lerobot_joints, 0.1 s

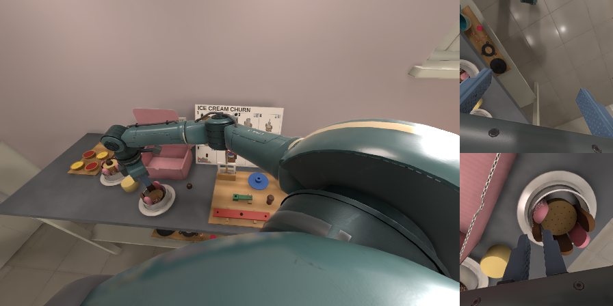R joints 72 11 -81 61 72 -86 -36, 554 -57 96, 0 -1 -100, -100 9 0, 17. L joints 117 63 -82 129 120 -106 71, 300 230 386, 0 0 -100, 0 100 0, 110. Torso joints 470. Base. Head -43 45. Camera 89 -56 581, 52 -49 -70, -69 -73 0
{"right_j1.pos": 71.8, "right_j2.pos": 11.0, "right_j3.pos": -81.1, "right_j4.pos": 60.6, "right_j5.pos": 71.8, "right_j6.pos": -86.1, "right_j7.pos": -36.2, "right_grip.pos": 16, "left_j1.pos": 117.0, "left_j2.pos": 62.7, "left_j3.pos": -82.0, "left_j4.pos": 128.6, "left_j5.pos": 120.5, "left_j6.pos": -105.9, "left_j7.pos": 71.3, "left_grip.pos": 100, "t1.pos": 470.4, "forward.pos": 0.0, "left.pos": 0.0, "turn_left.pos": 0.0, "pan.pos": -43.3, "tilt.pos": 44.7}

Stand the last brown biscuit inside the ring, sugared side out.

{"right_j1.pos": 75.0, "right_j2.pos": 15.6, "right_j3.pos": -79.2, "right_j4.pos": 69.7, "right_j5.pos": 74.1, "right_j6.pos": -91.4, "right_j7.pos": -32.2, "right_grip.pos": 16, "left_j1.pos": 117.0, "left_j2.pos": 62.7, "left_j3.pos": -81.9, "left_j4.pos": 128.6, "left_j5.pos": 120.5, "left_j6.pos": -105.9, "left_j7.pos": 71.4, "left_grip.pos": 100, "t1.pos": 470.1, "forward.pos": 0.2, "left.pos": 0.1, "turn_left.pos": 0.0, "pan.pos": -43.3, "tilt.pos": 44.7}
